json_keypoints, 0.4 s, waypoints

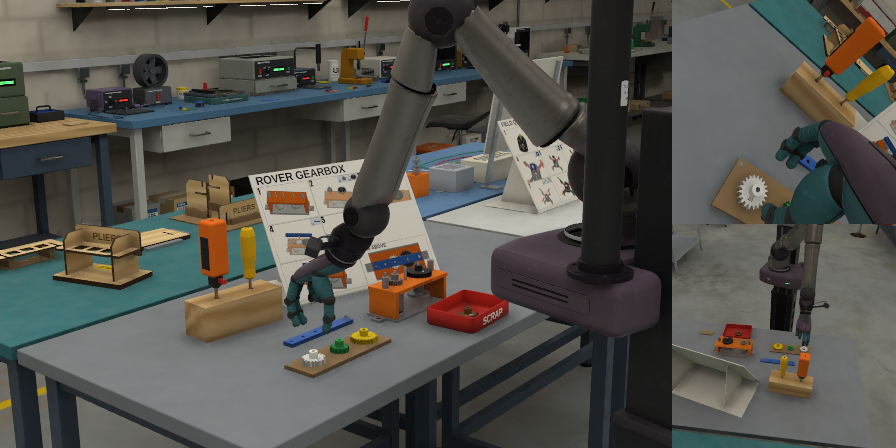R 447 295 964, 0 0 -100, 97 24 0, 47, tips 15 16 124, 24 78 125, 6 77 125, -10 40 66, -22 40 59. Base. Camera -861 1145 1523, 80 -55 -24, -57 -82 -2
{"arm": {"points": [447.5, 294.8, 1083.7, 414.8, 286.4, 963.7, 479.9, 302.7, 963.6], "thumb": [14.8, 15.5, 124.4], "index": [24.3, 77.8, 125.2], "middle": [6.1, 77.5, 125.4], "ring": [-9.6, 40.4, 65.6], "little": [-21.7, 39.6, 59.2]}, "base": [0.0, 0.0, 0.000]}

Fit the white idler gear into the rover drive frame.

{"arm": {"points": [446.1, 294.8, 1065.1, 419.3, 288.0, 945.1, 473.1, 301.5, 945.1], "thumb": [14.8, 20.5, 124.4], "index": [23.3, 67.8, 125.2], "middle": [6.1, 72.5, 125.4], "ring": [-9.6, 40.4, 65.2], "little": [-21.6, 39.6, 59.3]}}
